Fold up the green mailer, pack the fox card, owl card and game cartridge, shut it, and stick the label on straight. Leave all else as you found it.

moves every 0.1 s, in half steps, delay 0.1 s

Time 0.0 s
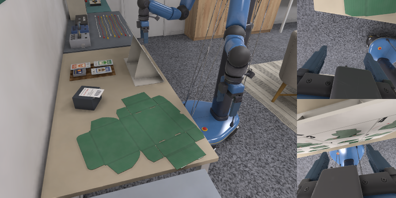C536 R493626593500600500479500598094e559591630 L581638423500600500479500598094e604587499

hold
R496486521498500515500
R488462552491500537500
R484446573488500552500
R484442580488500556500
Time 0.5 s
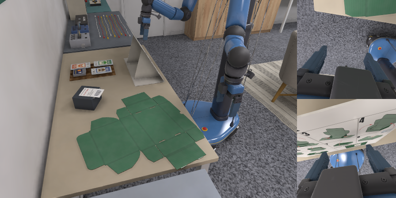C536 R491620600482598496479500598094e565594635 L580639423500600500479500598094e604587499

R490458560490500541500
R496482526497500519500
R496496502
hold
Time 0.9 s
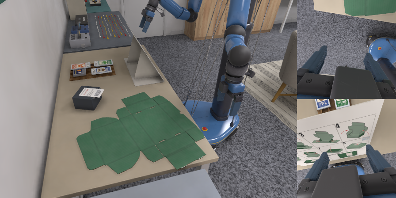C536 R490613610458590491479500598094e578599643 L581638423500600500479500598094e604587499

R498500499
hold
hold
R502498504
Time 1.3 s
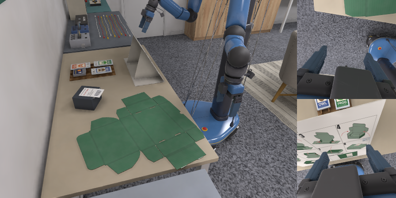C536 R490613610458590491479500598094e578599643 L581639423500600500479500598094e604587499

hold
hold
R500500500
B500501500
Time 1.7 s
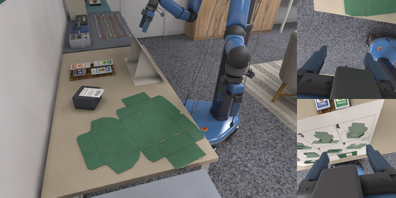C536 R490613610458590491479500598094e578599643 L581639423500600500479500598094e604587499

B500504499
L502498501 B500508498
B500512497
B500516496
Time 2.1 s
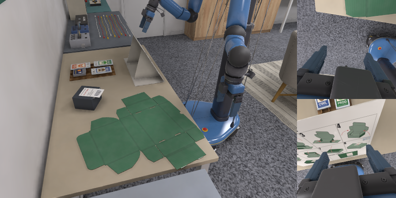C536 R490613609458590491479500598094e578599642 L580638422500600500479500598094e604587498

B501520495
B501524495
B500527494
B500530493
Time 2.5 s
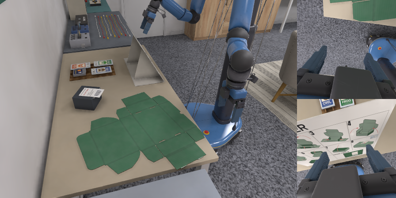C536 R492613601458590492481500598094e581599634 L580638413500600500481500598094e604587490

B501534492
B501537491
B501540490
B501542490
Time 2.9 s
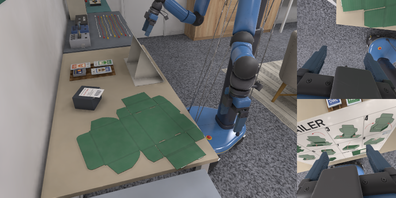C536 R495613590458590493483500599094e584599621 L578638399500600500483500599094e604587476

B501545489
B501547489
B501549488
B501551488
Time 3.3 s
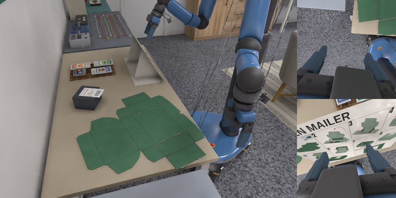C536 R499613574458590494487500599094e588599603 L574638380500600500487500599094e604587457

B501553487
B501554487
B501555487
B502556487
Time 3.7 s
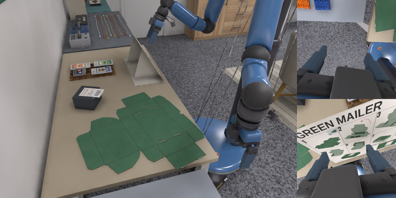C536 R502613556457590496491500600094e593599581 L570638359500600500491500600094e602587435

B502557487
B501558486
B501557486
B501557486
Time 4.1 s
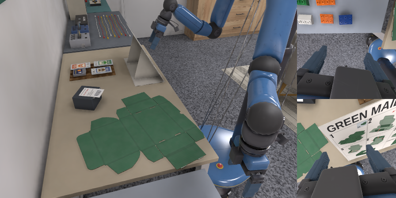C536 R504613536457590498495500600094e596599558 L564638337500600500495500600094e600587411

B501556487
B501555487
B502554487
B502553487
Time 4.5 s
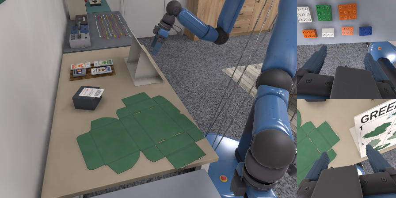C536 R506613516457590500499500600094e599599534 L558638315500600500499500600094e596587388

B501551488
B501549489
B501548489
B501545489
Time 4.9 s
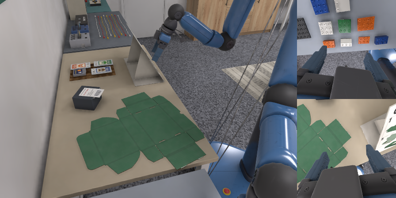C536 R507613499457590501503500600094e600599513 L551639295500600500503500600094e592587366

B501542490
B501539490
B501537491
B500534492
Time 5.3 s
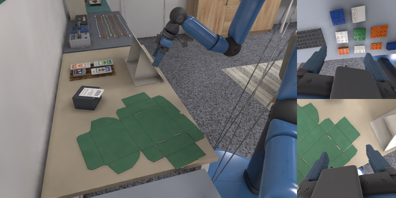C536 R507613484457590503506500600094e601599495 L545639280500600500506500600094e588587349

B500530493
B500526494
B501523495
B501520495
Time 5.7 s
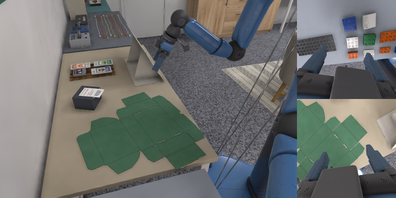C536 R507613474457590504508500600094e601599482 L541639269500600500508500600094e585587336

B500516496
B500511497
B500508498
hold
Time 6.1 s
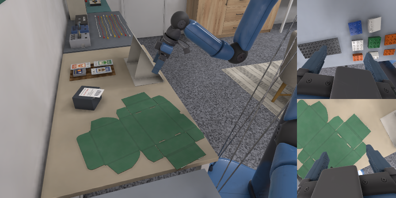C536 R507613469458590504509500600094e601599475 L538639263500600500509500600094e583587330

hold
hold
hold
hold
